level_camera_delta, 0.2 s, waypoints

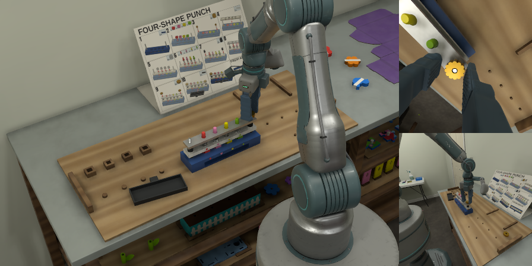R 125 1056 1356, 0 100 0, 43 0 90, 37. Base. Camera 1174, -2 65 76, 100 4 0

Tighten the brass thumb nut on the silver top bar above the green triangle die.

R485497499499389500500 B501500500
